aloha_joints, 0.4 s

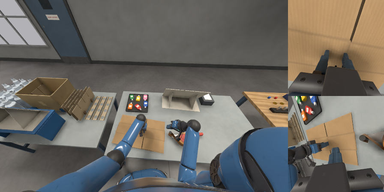R joints 29 -12 123 34 -98 4, 412 -256 186, 42 41 -81, -29 -79 -54, 0. L joints -33 22 60 0 -83 14, 482 -49 26, 0 0 -100, -33 -94 0, 40. Torso joints 744. Base. Head -9 47. Camera 109 -12 910, 67 -11 -73, -16 -99 0
[-0.582, 0.389, 1.052, 0.001, -1.443, 0.247, 0.42, 0.504, -0.202, 2.145, 0.600, -1.709, 0.078, 0.00, 0.744, 0.000, 0.000, 0.000, -0.160, 0.822]

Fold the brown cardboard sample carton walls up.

[-0.499, 0.366, 1.067, 0.004, -1.433, 0.163, 0.42, 0.497, -0.200, 2.145, 0.597, -1.707, 0.084, 0.00, 0.744, 0.000, 0.000, -0.001, -0.160, 0.822]
